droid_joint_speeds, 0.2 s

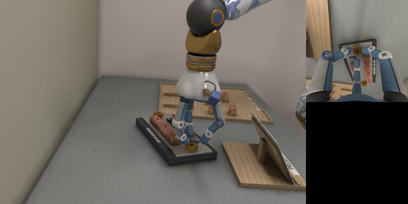R joints -30 57 -1 57 1 67 48, 589 306 59, -1 0 -100, 94 -33 -1, 30, tips 0 -23 147, 20 11 146, -20 11 146. Torso joints 541. Base. Camera 697 945 347, -2 -95 -32, -100 0 6

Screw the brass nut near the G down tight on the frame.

[0.18, 0.02, 0.41, -0.02, -0.39, 0.02, -1.97, 0.79, 0.000, 0.000, 0.000, 0.000, 0.000, 0.000, 0.000, 0.000, 0.000, 0.000, 0.000, 0.000, 0.00]
